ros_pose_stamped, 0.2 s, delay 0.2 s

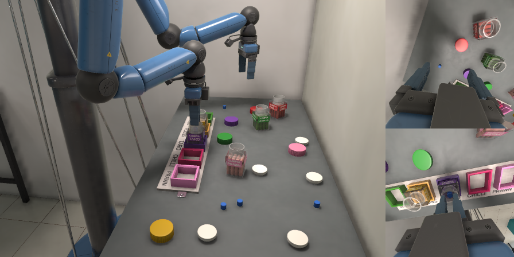R 263 -96 110, 0 0 -100, -34 -94 0, 18. L 538 184 172, 0 0 -100, 0 -100 0, 94. Base. Camera 98 -992 541, 15 88 -45, 98 -18 -2
right_pose: {position: {x: 0.2630, y: -0.0963, z: 0.1105}, orientation: {x: -0.985, y: 0.173, z: 0.000, w: 0.001}}
right_gripper: {position: 0.0179}
left_pose: {position: {x: 0.5383, y: 0.1838, z: 0.1719}, orientation: {x: -1.000, y: 0.000, z: 0.000, w: 0.000}}
left_gripper: {position: 0.0940}
base: {forward: 0.0000, left: 0.0000, turn_left: 0.000}

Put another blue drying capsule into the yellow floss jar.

right_pose: {position: {x: 0.2631, y: -0.0963, z: 0.1172}, orientation: {x: -0.985, y: 0.173, z: 0.000, w: 0.001}}
left_pose: {position: {x: 0.5383, y: 0.1837, z: 0.1719}, orientation: {x: -1.000, y: 0.000, z: 0.000, w: 0.000}}
base: {forward: -0.0001, left: -0.0001, turn_left: 0.000}
